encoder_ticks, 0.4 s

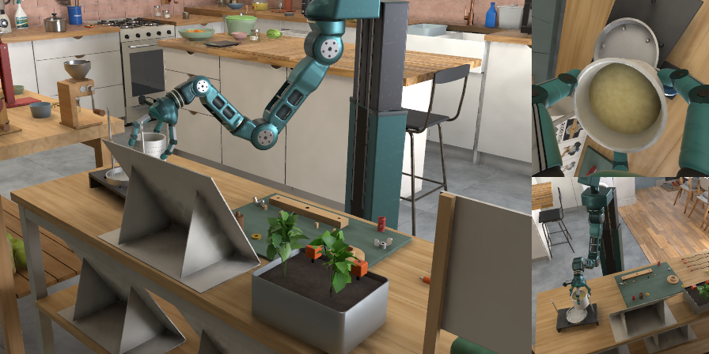R joints -1 31 107 15 -72 164, 653 47 152, 46 8 -89, -83 -31 -46, 100, tips 0 -59 152, 52 30 153, -48 28 153. Torso joints 616. Base. Camera 778 1880 713, -24 -91 -34, -97 26 0
2038,2400,3261,2221,1234,3915,100,0,-59,152,52,30,153,-48,28,153,616,0,0,2048

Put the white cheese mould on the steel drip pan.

2047,2481,3061,2218,1355,3888,85,0,-33,150,7,10,141,-5,12,141,616,0,0,2048
